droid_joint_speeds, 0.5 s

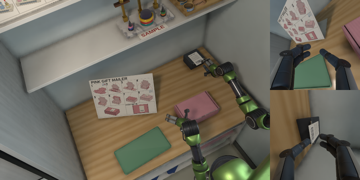R joints 3 30 80 2 -80 -3, 824 -242 108, 94 2 -34, 34 1 94, 25, tips 0 -21 146, 12 20 147, -12 20 146. L joints -8 2 138 9 -107 58, 545 195 170, 81 30 -51, -18 -70 -69, 24, tips 0 21 145, 12 -20 146, -12 -20 147. Torso joints 508. Base. Camera 14 487 1411, 55 -13 -83, -42 -90 -14

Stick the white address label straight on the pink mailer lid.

[0.00, 0.18, -0.44, 0.00, 0.25, -0.01, 0.82, 0.000, 0.005, 0.000, 0.000, -0.005, 0.000, 0.000, -0.004, 0.001, 0.00, 0.00, 0.00, 0.00, 0.00, 0.00, 0.81, 0.000, 0.000, 0.000, 0.000, 0.000, 0.000, 0.000, 0.000, 0.000, 0.000, 0.000, 0.000, 0.000]
